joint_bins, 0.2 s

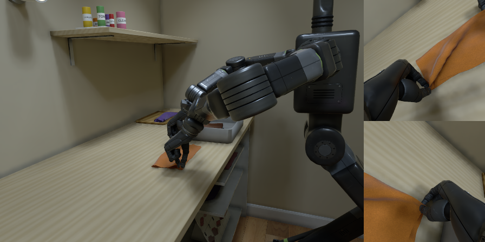R joints 86 13 -107 80 56 -60 82, 543 12 822, -14 6 -99, 99 1 -13, 0, tips 16 49 122, 16 63 124, 7 45 62, -10 43 56, -22 42 51. L joints 72 66 -96 120 39 -57 77, 426 257 823, -8 -10 -99, -99 -7 9, 0, tips 16 -39 125, 17 -52 126, 7 -45 63, -10 -43 56, -22 -42 51. Torso joints 294. Base. Camera 77 1053 1191, 38 -89 -24, -92 -39 -2

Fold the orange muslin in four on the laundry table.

128 128 128 128 128 128 128 2 128 128 128 128 128 128 128 128 128 128 128 128 128 128 128 134 128 130 127 141 123 121 0 128 128 128 128 128 128 128 128 128 128 128 128 128 128 128 128 128 128 128
